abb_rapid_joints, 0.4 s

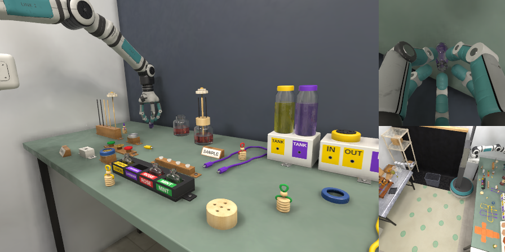R joints -13 72 52 0 55 -58, 755 174 49, 0 0 -100, 33 94 0, 29, tips 0 -23 147, 22 -7 147, 13 18 146, -13 19 146, -22 -7 147. Torso joints 764. Base. Camera 50 -743 249, 72 66 -21, 66 -75 -5
MoveAbsJ [-13.3,72.4,51.6,0.5,55.4,-57.5], vmax, fine, tool0;
g_MoveTo 29.4;
Set_thumb [0.0,-22.6,146.7];
Set_index [21.5,-7.1,146.6];
Set_middle [13.3,18.4,146.3];
Set_ring [-13.1,18.6,146.5];
Set_little [-21.9,-7.1,146.5];
Set_torso [763.5];
Set_base [0.0,0.0,0.0];

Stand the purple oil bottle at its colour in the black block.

MoveAbsJ [-13.4,72.4,51.4,0.5,55.6,-57.5], vmax, fine, tool0;
g_MoveTo 18.2;
Set_thumb [0.0,-15.6,146.7];
Set_index [14.5,-5.1,146.6];
Set_middle [9.3,13.4,146.3];
Set_ring [-9.1,12.6,146.5];
Set_little [-14.9,-5.1,146.5];
Set_base [0.0,-0.1,0.0];
